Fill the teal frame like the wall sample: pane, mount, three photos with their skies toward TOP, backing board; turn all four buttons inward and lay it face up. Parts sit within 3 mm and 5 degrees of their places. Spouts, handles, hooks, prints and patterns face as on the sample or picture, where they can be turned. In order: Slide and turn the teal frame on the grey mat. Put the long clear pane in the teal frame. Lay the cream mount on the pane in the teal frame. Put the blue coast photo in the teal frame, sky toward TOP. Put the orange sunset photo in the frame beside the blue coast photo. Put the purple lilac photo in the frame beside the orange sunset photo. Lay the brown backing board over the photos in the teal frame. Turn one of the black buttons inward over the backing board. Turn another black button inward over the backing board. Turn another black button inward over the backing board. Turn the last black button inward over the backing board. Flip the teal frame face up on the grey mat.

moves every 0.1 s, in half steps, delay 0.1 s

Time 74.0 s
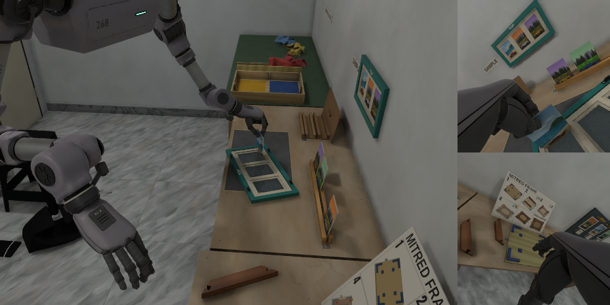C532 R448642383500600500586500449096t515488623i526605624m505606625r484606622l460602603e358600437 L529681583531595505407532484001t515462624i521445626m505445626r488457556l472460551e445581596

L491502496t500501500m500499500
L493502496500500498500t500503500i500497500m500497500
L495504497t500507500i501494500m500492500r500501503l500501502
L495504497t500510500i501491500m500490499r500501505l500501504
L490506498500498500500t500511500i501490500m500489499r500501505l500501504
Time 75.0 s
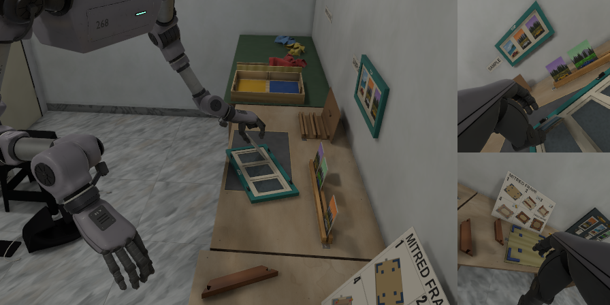C532 R448642383500600500586500449096t515488623i526605624m505606625r484606622l460602603e358600437 L524685581531595507408532480045t515484625i523423625m505424625r489460565l473462559e441585591

L483536496497492512500
L481540495497494514500
L484538496497498512500
L484540496497498512500
L490536498498500510500
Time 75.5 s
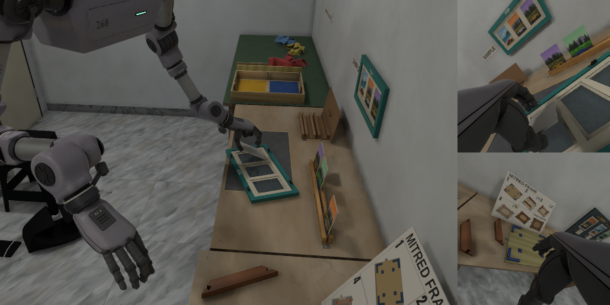C532 R448642383500600500586500449096t515488623i526605624m505606625r484606622l460602603e358600437 L519695580521598505406522474054t515488625i524419625m505419625r489460566l473462559e441590586

L494528499498500508500
L494518499498500508500
L492508498498500508500
L492502498499500506500
L494500499
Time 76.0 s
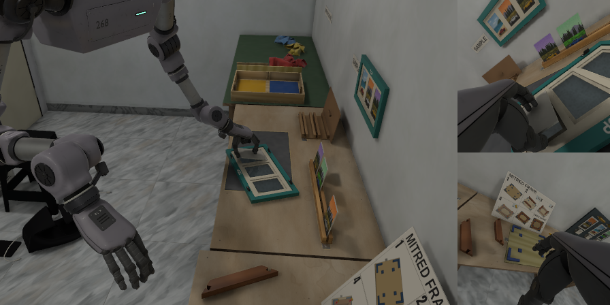C532 R448642383500600500586500449096t515488623i526605624m505606625r484606622l460602603e358600437 L517701579514599503405515474054t515488625i524419625m505419625r489460566l473462559e442592584

L492498498
L492494498
hold
hold
hold
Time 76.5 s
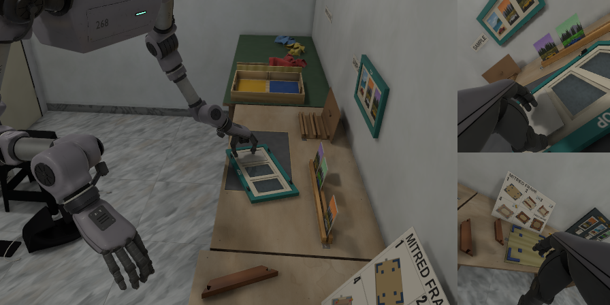C532 R448642383500600500586500449096t515488623i526605624m505606625r484606622l460602603e358600437 L515700579514599503405514474054t515488625i524419625m505419625r489460566l473462559e441591584

L502480500t500494500i500503500m500504500
L503454497t500491500i499507500m500507500
L504430483501502502500t500489500i499510500m500510500
L507418463501506504500t500489500i499511500m500511500
L508428436498510508500t501499500i500501500m500501500
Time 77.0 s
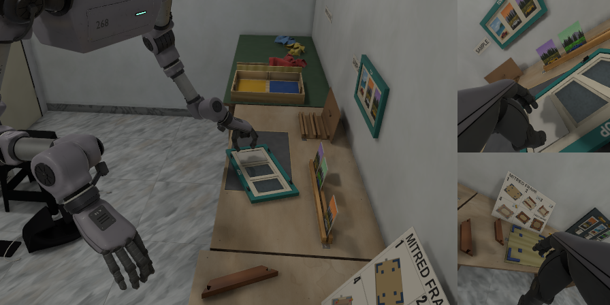C532 R448642383500600500586500449096t515488623i526605624m505606625r484606622l460602603e358600437 L516689576512599503404513475036t515478625i523427625m505427626r489460566l473462559e434585589

L511440414500514510500t501494499i500503500m500503499r500499499l500500499
L513452400500516510500t500499500i500503500m500503500r500500501l500501500
L515456397500516510500t500496500i499505500m500505500r500500501
L521462398500516510500t500498500i500502500m500501500l500500501
L532468397500516510500t501491498i500504499m500504499r500500498l500499499
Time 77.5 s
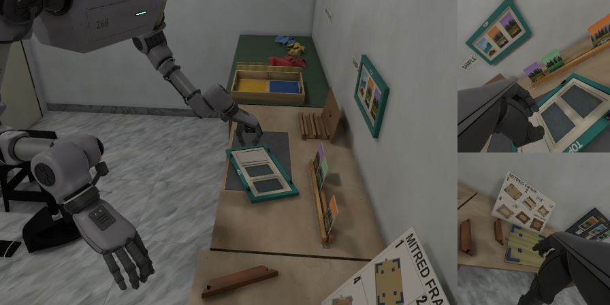C532 R448642383500600500586500449096t515488623i526605624m505606625r484606622l460602603e358600437 L519674553504600501401504487025t515473624i522433626m505433625r489460566l473463559e428590580

L544474398500514510500t500499500i500501500m500501500r500500499l500499500
L551480401500512510500t500496499i500503499m500503499l500500499
L560488408500512508500t499504501i500499500m500499500r500500501l500500501
L568492410500510506500
L573498415500508506500m500499501l500500501
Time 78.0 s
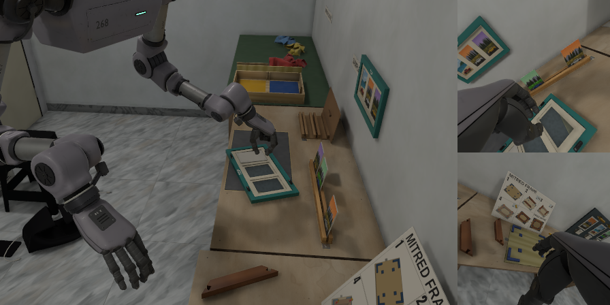C532 R448642383500600500586500449096t515488623i526605624m505606625r484606622l460602603e358600437 L532669527495600501400495499019t515470624i522435625m505435625r489460566l473462559e438605556

L575500416499508506500t500501500
L574500419499508506500
L576500420499508506500
L578500418499508506500
L576500420501508504500
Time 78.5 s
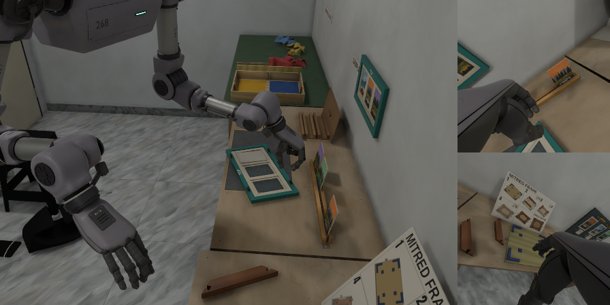C532 R448642383500600500586500449096t515488623i526605624m505606625r484606622l460602603e358600437 L551669504490599500401490506022t515472624i522434625m505435625r489460566l473462560e459611534

L574502419501508504500
L574502419499508506500
L573500421499508506500
L570500425499506504500
L551500445500504502500
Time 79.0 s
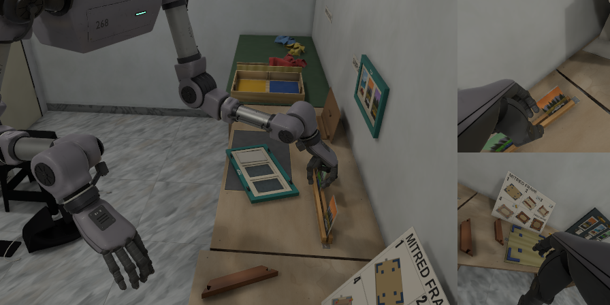C532 R448642383500600500586500449096t515488623i526605624m505606625r484606622l460602603e358600437 L571670483484599501402484514022t515472624i522434625m505435625r489460566l473462560e483606515

L533500465500504502500
L516500483
L508500492
hold
hold
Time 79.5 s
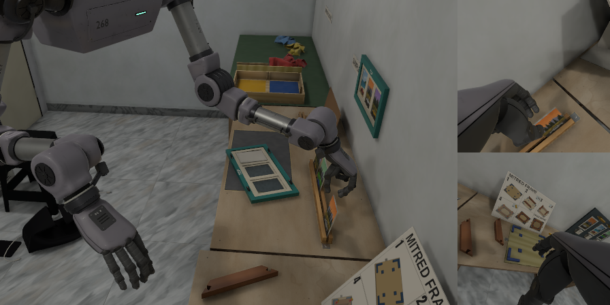C532 R448642383500600500586500449096t515488623i526605624m505606625r484606622l460602603e358600437 L578670476483598502403483516022t515472624i522434625m505435625r489460566l473462560e489603510

hold
L506514500
L511530497
L513540497
L509544498t500499500m500502500
